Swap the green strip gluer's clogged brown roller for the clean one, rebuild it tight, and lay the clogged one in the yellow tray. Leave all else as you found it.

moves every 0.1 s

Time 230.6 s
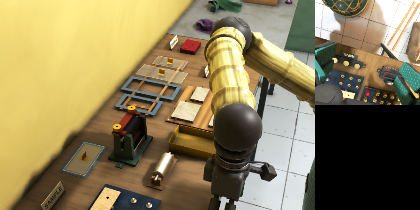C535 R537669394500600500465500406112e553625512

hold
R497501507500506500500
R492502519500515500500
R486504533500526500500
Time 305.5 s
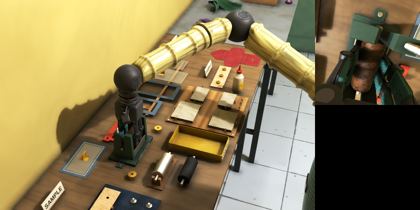C535 R478719518500600499406500535039e573650590

R500464500
R500455499
R502453499500504500500
R505459500500508500500
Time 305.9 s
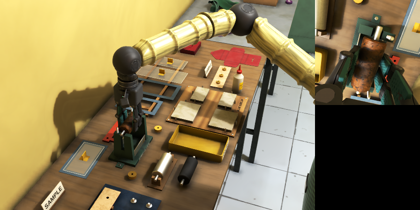C535 R478702518500600499407500538039e576643588

R514472501500513500500e512487504
R525486501500518500500
R536501502500525500500
R543510502500531500500
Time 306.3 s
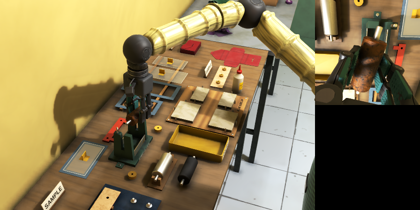C535 R488696519499600499421500561039e583637592

R545515501500534499500
R544515501500534499500
R543516502500534499500
R543515502499534499500
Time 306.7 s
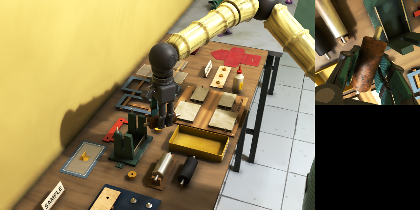C535 R505702519499600500455500589039e596633600

R544515502499534499500
R545515502500534499500e528494514
R545515501500533499500
R543516501500531500500
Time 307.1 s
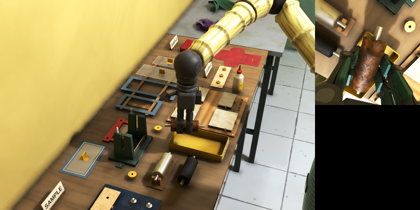C535 R527710521499600499510501599039e608630606

R534512501500524500500
R524507501500515499500
R512503500500508499500
hold
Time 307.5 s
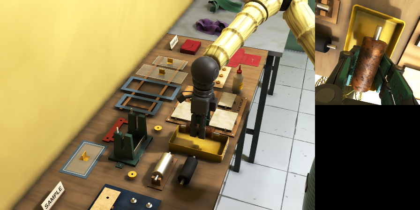C535 R538715521499600499535501594039e615628609

hold
hold
R500511500
R500522500
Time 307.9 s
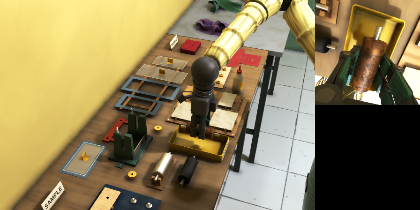C535 R538716521499600499536501593039e615629609

R499525500
R500521499
R501515499e494510502
R500510499e496508502
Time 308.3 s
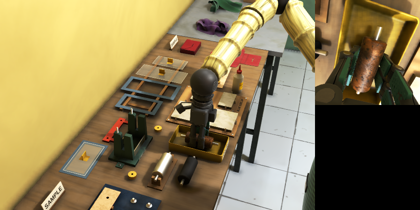C535 R538726521500600500535501594039e611632609

R500505500e498504501
R500502500500499500513
hold
R500501500500500500500
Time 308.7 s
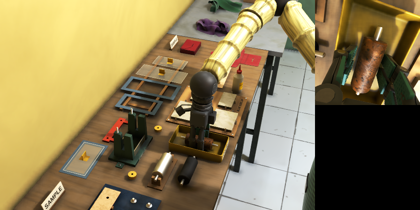C535 R537728521500600499535501594052e611634610

hold
hold
hold
R500488500
R500477499500499500500
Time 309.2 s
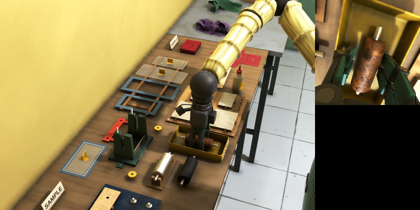C535 R537726521500600499535501594052e611633609

R497473496500493500500
R492476492500485500508
R482480483500473500500
R474485473500463500500
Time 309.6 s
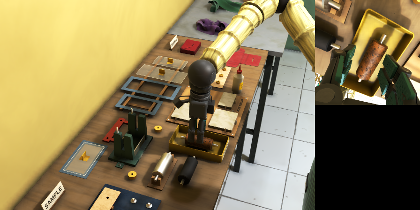C535 R534716518499600499513501599061e609630607

R469491468500457500500
R468494468500455500500e459510480
R468495467500454500500e458513479
R468495467500455501500e460513478
